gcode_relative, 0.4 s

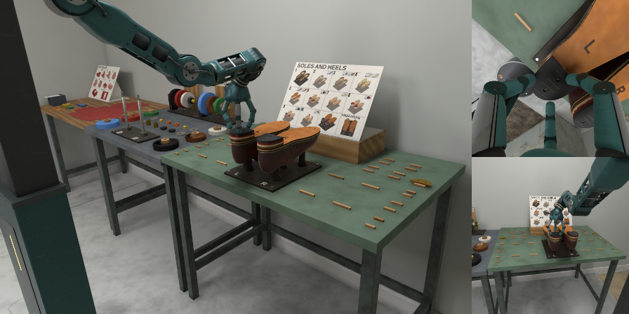R 591 -22 193, -1 0 -100, 23 -97 0, 60, tips 0 -37 153, 33 19 153, -33 19 153. Base. Camera -317 -905 553, 66 66 -35, 69 -72 -6

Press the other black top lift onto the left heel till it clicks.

G91 G1 X0.0 Y0.0 Z0.0 A0.0 B0.0 C0.0 S24.8
M100 (thumb) 0.0 9.6 -1.5
M100 (index) -8.7 -5.0 -1.9
M100 (middle) 10.4 -5.9 -2.4
